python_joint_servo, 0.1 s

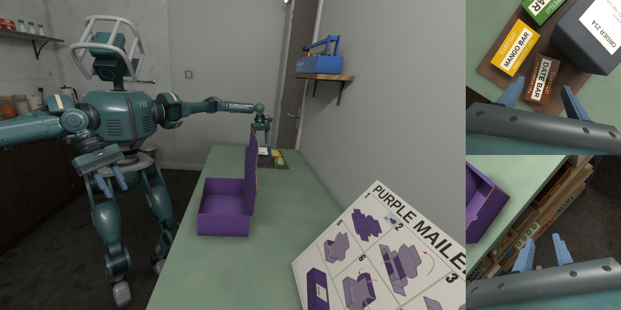R joints 88 55 -78 125 -104 79 -120, 451 -159 143, 42 21 -88, 20 -97 -14, 34. L joints 93 109 -91 71 -78 82 121, 247 710 74, 26 -9 -96, -34 -94 0, 68. Torso joints 320. Base. Camera 1055 -280 469, -68 64 -36, 67 74 5
right.servo_j([1.541, 0.968, -1.353, 2.181, -1.812, 1.377, -2.088])
right.gripper.move(0.034)
left.servo_j([1.616, 1.899, -1.596, 1.237, -1.356, 1.434, 2.119])
left.gripper.move(0.068)
torso.move(0.320)
base.move(0.000, 0.000, 0.000)

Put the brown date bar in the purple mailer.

left.servo_j([1.608, 1.880, -1.679, 1.200, -1.306, 1.374, 2.013])
